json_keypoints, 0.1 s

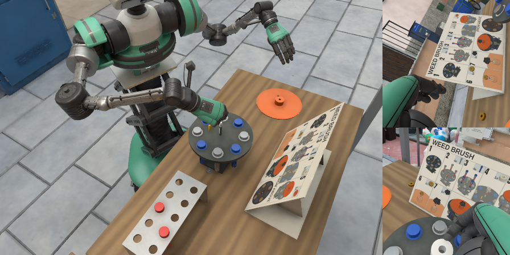R 539 27 262, -27 35 -89, 80 60 -1, 14, tips 16 27 124, 15 67 125, 7 45 64, -10 42 57, -22 42 52. L 419 450 253, 47 17 -87, -80 51 -33, 96, tips 15 12 123, 21 -106 124, 4 -106 125, -13 -107 122, -28 -104 102. Base. Camera 1066 -374 966, -57 32 -76, 54 84 -5
{"right": {"points": [571.8, -15.8, 369.8, 525.3, 16.3, 262.5, 552.5, 36.8, 262.3], "thumb": [15.7, 26.8, 124.1], "index": [14.7, 67.1, 125.3], "middle": [6.7, 44.6, 63.9], "ring": [-10.0, 42.4, 56.9], "little": [-21.9, 41.8, 51.6]}, "left": {"points": [362.8, 429.0, 356.9, 372.8, 479.5, 234.0, 465.2, 420.6, 272.0], "thumb": [15.1, 12.0, 123.1], "index": [21.1, -105.6, 124.2], "middle": [4.0, -106.2, 125.3], "ring": [-12.6, -106.9, 121.5], "little": [-28.1, -104.4, 102.2]}, "base": [0.0, 0.0, 0.000]}

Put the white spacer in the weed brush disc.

{"right": {"points": [578.2, 0.0, 356.5, 536.7, 35.0, 249.0, 552.5, 47.7, 249.0], "thumb": [16.7, 39.8, 121.1], "index": [16.7, 54.1, 121.3], "middle": [6.6, 44.6, 62.9], "ring": [-10.0, 43.4, 56.4], "little": [-21.6, 42.0, 51.3]}, "left": {"points": [362.4, 428.9, 356.7, 372.5, 479.3, 233.7, 464.9, 420.3, 271.8]}}
